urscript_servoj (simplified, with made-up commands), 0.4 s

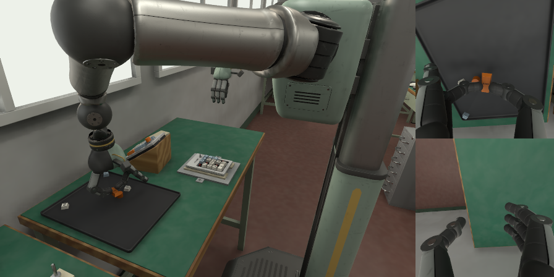R joints 126 64 -126 126 -79 10 59, 414 -333 173, -1 0 -100, 1 100 0, 72, tips 0 -45 145, 23 44 147, 0 44 147, -23 44 147. L joints 101 53 -123 101 -63 6 28, 502 315 46, -3 -8 -100, 33 94 -8, 8, tips 0 16 129, 23 -88 140, 0 -10 131, -23 -87 140. Torso joints 709. Base. Camera 51 759 479, 33 -85 -41, -93 -38 3
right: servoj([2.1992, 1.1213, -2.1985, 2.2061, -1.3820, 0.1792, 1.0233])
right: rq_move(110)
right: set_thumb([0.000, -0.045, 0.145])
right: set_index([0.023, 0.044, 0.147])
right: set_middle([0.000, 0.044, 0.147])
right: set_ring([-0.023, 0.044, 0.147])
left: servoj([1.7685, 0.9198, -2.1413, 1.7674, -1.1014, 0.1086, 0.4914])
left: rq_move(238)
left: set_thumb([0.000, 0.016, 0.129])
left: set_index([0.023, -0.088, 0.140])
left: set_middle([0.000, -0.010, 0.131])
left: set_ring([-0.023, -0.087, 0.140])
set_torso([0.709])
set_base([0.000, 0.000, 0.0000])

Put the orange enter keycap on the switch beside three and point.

right: servoj([2.2007, 1.1215, -2.1980, 2.2058, -1.3830, 0.1806, 1.0228])
right: set_middle([0.000, 0.045, 0.146])
right: set_ring([-0.023, 0.045, 0.148])
left: servoj([1.8463, 0.7836, -2.1696, 2.0012, -1.1196, 0.0947, 0.1021])
left: rq_move(255)
left: set_thumb([0.000, 0.011, 0.126])
left: set_index([0.023, -0.089, 0.139])
left: set_middle([0.000, -0.004, 0.127])
left: set_ring([-0.023, -0.078, 0.144])
set_torso([0.708])
set_base([0.000, 0.000, -0.0001])
